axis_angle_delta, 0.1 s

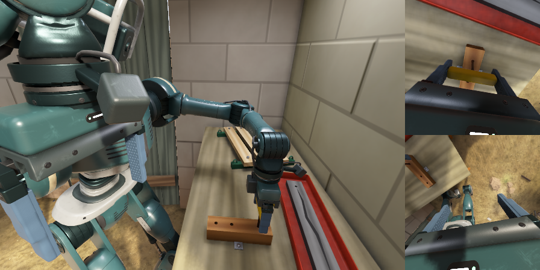R 320 -252 1161, 0 0 -100, 0 -100 0, 110. L 478 63 911, 0 -1 -100, 31 -95 1, 89. Base. Camera 496 -360 1322, -38 83 -41, 91 42 0

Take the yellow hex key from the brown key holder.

left position: 0.0 0.0 0.9; rotation: -0.55 -0.25 0.79 0.1; gripper: 7.9
base: 0.0 0.0 0.0
